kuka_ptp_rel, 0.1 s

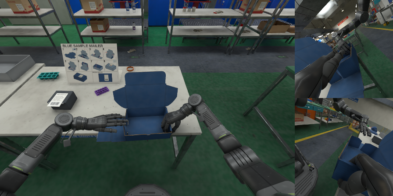R joints 34 21 -29 68 83 -95 -72, 407 -120 820, -30 16 -94, -9 98 20, 8, tips 17 36 123, 21 57 125, 4 60 125, -12 58 121, -28 61 109. L joints 13 43 -22 90 109 -65 -77, 388 187 853, 5 -48 -88, -20 85 -48, 29, tips 54 -102 78, 27 -144 97, 4 -150 106, -17 -144 97, -40 -121 88. Torso joints 354. Base. Head 0 46. Camera 69 1 1447, 69 0 -72, 0 -100 0

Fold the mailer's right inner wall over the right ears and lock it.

R: PTP_REL {A1 -0.11, A2 0.09, A3 0.10, A4 0.19, A5 0.07, A6 0.00, A7 0.30}
R: GRIP(0.3)
L: PTP_REL {A1 -5.30, A2 3.15, A3 3.65, A4 3.93, A5 0.00, A6 3.95, A7 1.00}
L: GRIP(28.8)
